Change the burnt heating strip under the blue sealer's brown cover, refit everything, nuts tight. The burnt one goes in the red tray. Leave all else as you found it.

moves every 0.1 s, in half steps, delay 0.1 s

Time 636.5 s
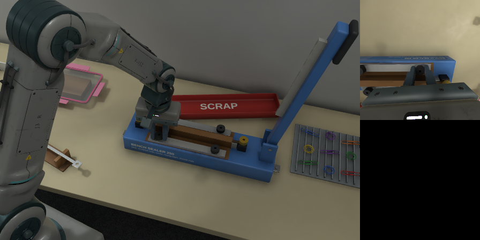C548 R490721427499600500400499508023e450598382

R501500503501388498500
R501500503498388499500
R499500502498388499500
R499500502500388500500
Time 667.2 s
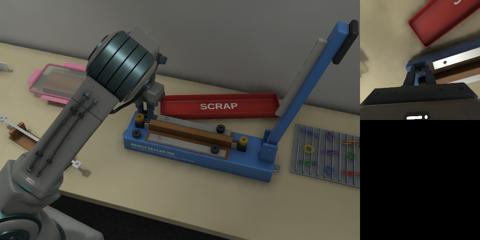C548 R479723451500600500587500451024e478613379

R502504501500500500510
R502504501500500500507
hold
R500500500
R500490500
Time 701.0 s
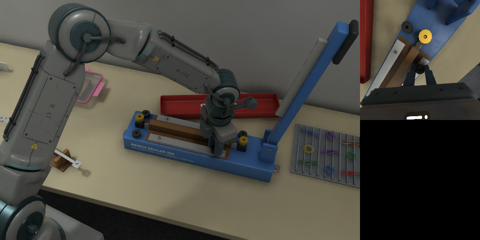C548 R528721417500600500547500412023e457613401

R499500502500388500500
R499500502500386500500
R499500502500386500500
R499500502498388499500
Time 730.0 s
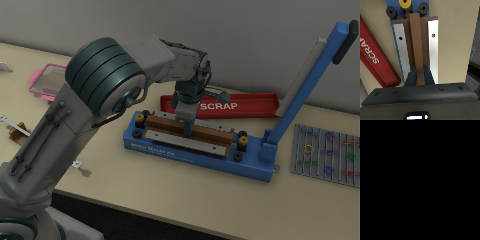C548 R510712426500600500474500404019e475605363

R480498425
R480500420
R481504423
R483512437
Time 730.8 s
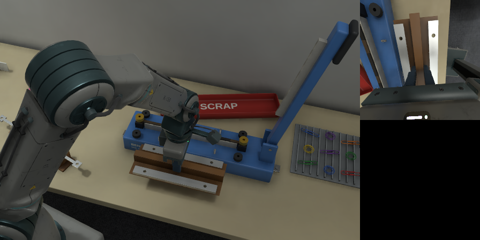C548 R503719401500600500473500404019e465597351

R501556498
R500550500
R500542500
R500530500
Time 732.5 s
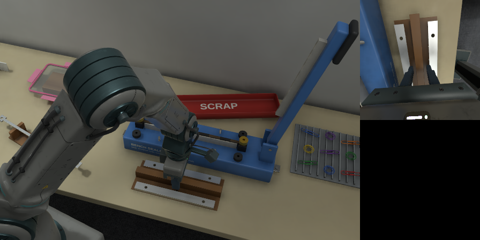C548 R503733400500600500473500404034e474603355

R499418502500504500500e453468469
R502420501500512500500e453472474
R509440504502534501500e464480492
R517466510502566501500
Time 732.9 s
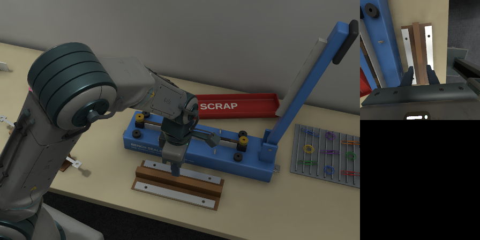C548 R503717401501600500470500405034e465597350

R524486515500590500500
R528496515500602500500
R528498515502606501500
R529498513503608499500
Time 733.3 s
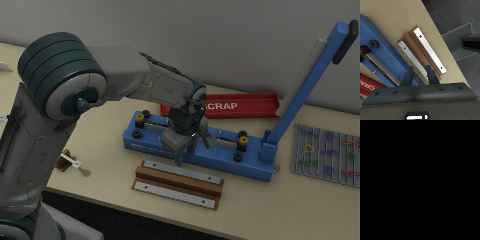C548 R508712403500600500421500438034e462596354

R530500516501608498500
R528500515500608500500
R528498515500610500500
R528498515501610498500
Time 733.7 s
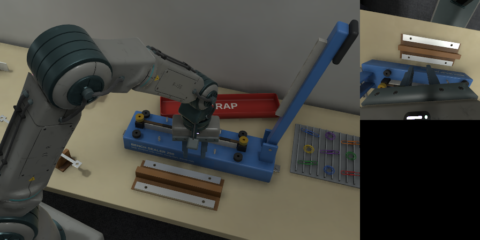C548 R514712406500600500401500513034e463597360

R528498515503608499500
R528498515503608499500
R529498513500608500500e508512526
R528498515500608500500
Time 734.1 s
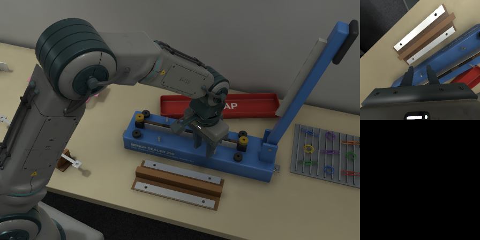C548 R520712409500600500440500580034e464599367

R528500515503608499500
R528498515503608499500
R528498515500608500500
R528500515500610500500
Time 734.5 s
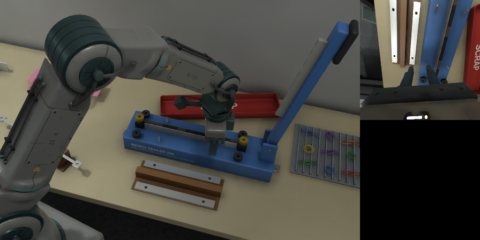C548 R526711413500600500515500599034e465602373

R528498515501610498500
R528498515503608499500
R530498516503608499500
R528500515500608500500
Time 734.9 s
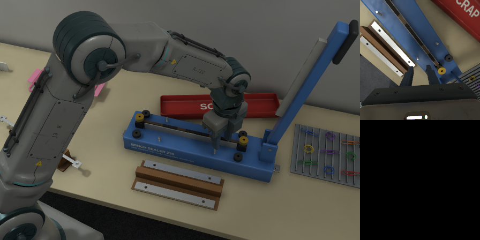C548 R532711416500600500582500557034e466605381

R528498515500608500500e505520531
R528498515501608498500
R529500513501608498500
R527500517502608501500
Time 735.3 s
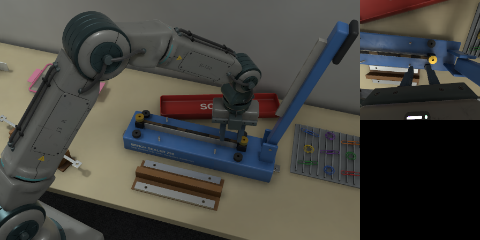C548 R539711419500600500598500482034e467610388

R524498515502596501500
R520498509501574498500
R511500505501546498500
R505500503500520500500
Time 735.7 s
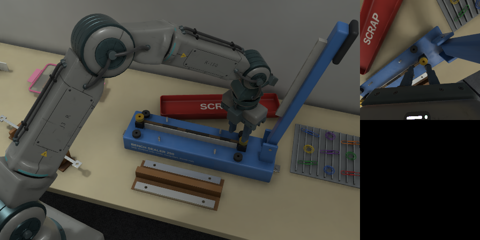C548 R544711422500600500564500424034e468615395

hold
hold
hold
R505506498
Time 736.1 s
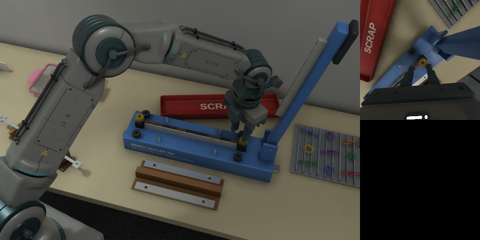C548 R545711422500600500557500418034e468616396

R512514497
R516524499
R514528498
R507524499
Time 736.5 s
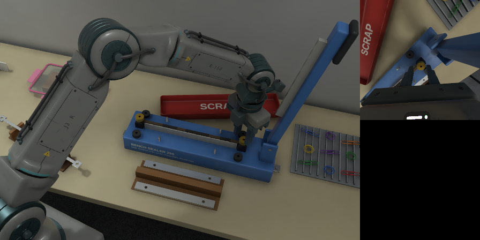C548 R547714422500600500557500418034e470618397

R503516499
R500508500
hold
hold
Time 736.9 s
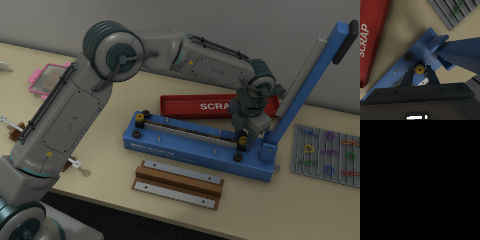C548 R548718422500600500557500418034e472620397

hold
R500498500500500500466
hold
R500500500
hold
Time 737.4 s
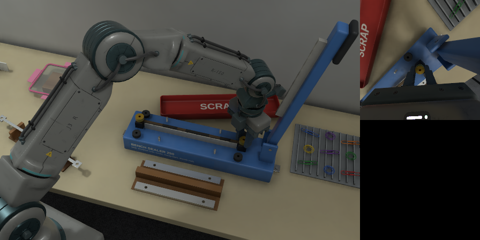C548 R548718422500600500557500418023e472620397

R500500500500476500500
R500500500500432500500
R500500500498398499500
R500500500498386499500
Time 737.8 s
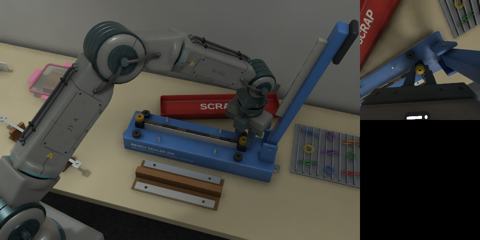C548 R548718422500600500580500441023e473619396

R500500500498386499500e518490466
R500500500500386500500
R500500500500386500500
R500500500500388500500
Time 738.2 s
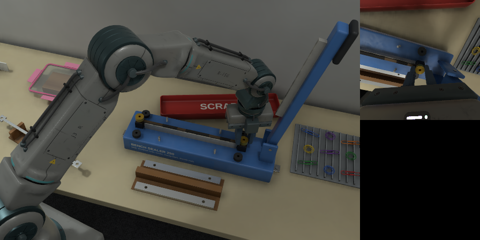C548 R548717422500600500598500520023e476618389

R498500499500388500500
R498500499497386501500
R498500499497386501500
R498500499499386502500
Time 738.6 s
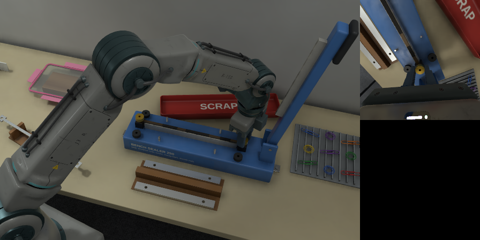C548 R548717422500600500551500586023e479617383

R498500499499386502500
R498500499497388501500e519504469
R498500499497388501500
R498502499497386501500
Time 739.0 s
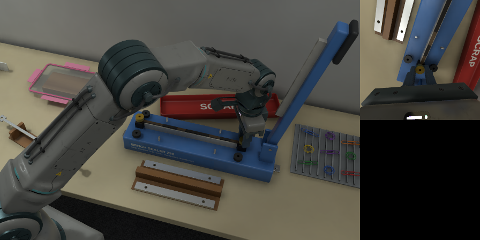C548 R548717422500600500471500596023e483617377

R498502499497386501500
R498502499497386501500
R498502499497386501500
R498502499497386501500
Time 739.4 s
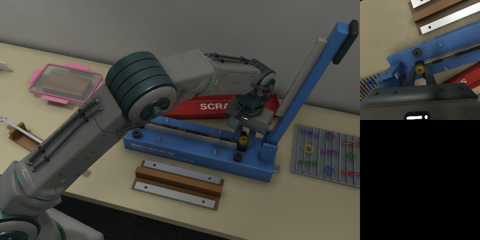C548 R548717422500600500409500542023e487618372

R498502499497388501500e521512470
R498502499497388501500
R498502499499386502500
R498502499499386502500
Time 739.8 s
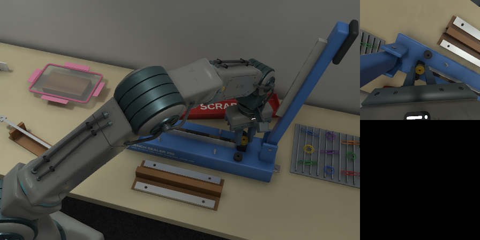C548 R548717422500600500408500462023e491620366

R498502499499412502500
R500502500499456502500
hold
hold
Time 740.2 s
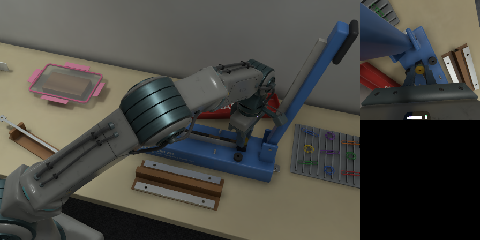C548 R548717422500600500438500421023e493622362

R500502500500500500511
hold
hold
hold
R500500500500508500500
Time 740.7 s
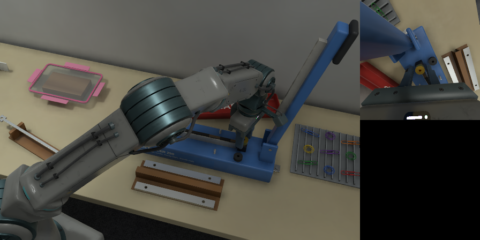C548 R548717422500600500438500421034e493623362

R498500499500546500500
R498500499500588500500
R497498501501610498500
R500498500501614498500e483488523
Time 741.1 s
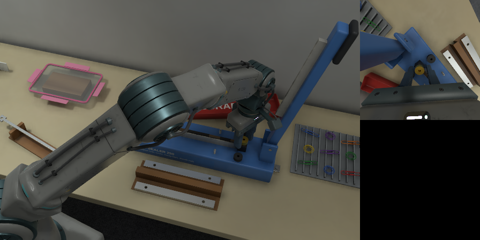C548 R547717422500600500416500445034e492621364

R500500500502614501500
R503500499503614499500
R502498501501612498500
R498498499500612500500
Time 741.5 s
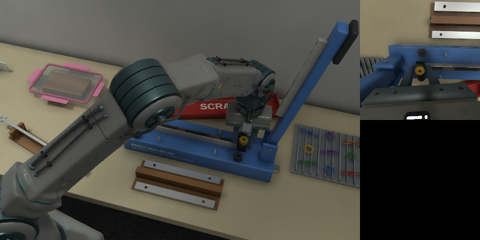C548 R548717422500600500403500526034e488619369

R500500500502614501500
R500500500503614499500
R500500500501612498500
R500500500500612500500e486498525
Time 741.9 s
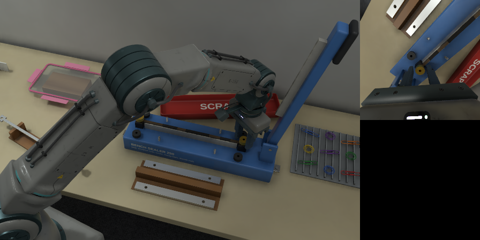C548 R548717422500600500454500589034e484617376

R500500500502614501500
R501500498502614501500
R500500500500614500500
R499500502500612500500
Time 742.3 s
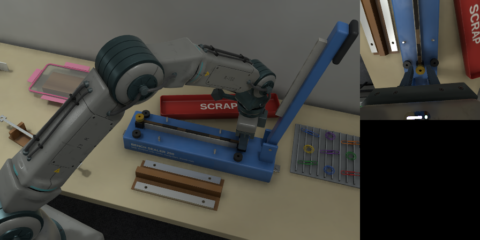C548 R548717422500600500535500594034e481617381

R500500500501612498500
R501500498501614498500
R500500500502614501500
R500500500502612501500e487504523
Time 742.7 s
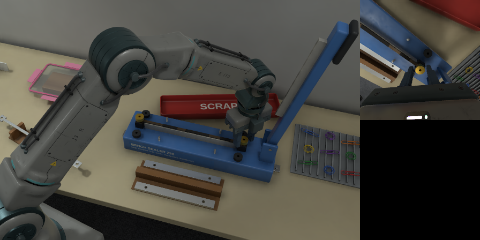C548 R548717422500600500593500537034e477617388

R500500500501612498500
R500500500501614498500
R499500502500614500500
R500500500502606501500
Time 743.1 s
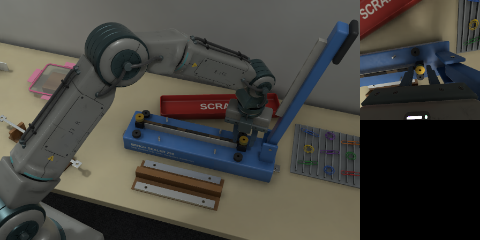C548 R548718422500600500590500457034e474618394

R500500500500566500500
R500498500500524500500
R500500500
R500500500500500500500
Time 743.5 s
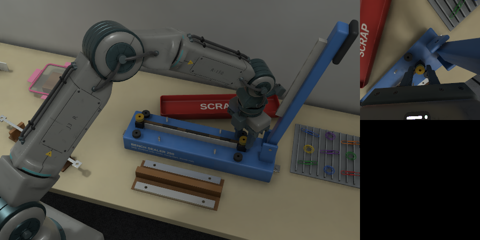C548 R548717422500600500558500418034e472620398

hold
R500500500500500500466
hold
hold
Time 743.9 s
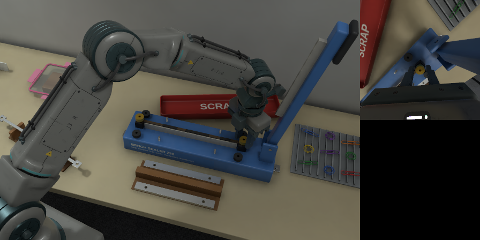C548 R548717422500600500557500418024e472620398

hold
R498500499500492500500
R498500499500454500500
R498500499500412500500
